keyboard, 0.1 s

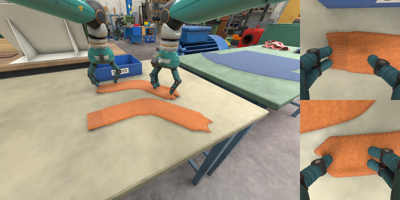R 59 222 397, -3 100 1, -78 -3 62, 57, tips 0 -37 146, 12 37 147, -12 36 146. L -195 214 438, -11 99 12, 93 6 37, 57, tips 0 38 145, 12 -36 146, -12 -37 147. Base. Head 0 36. Camera 253, 0 59 81, 100 0 0

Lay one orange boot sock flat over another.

R> a1 f1 w2 x1 L> f4 w1 x1
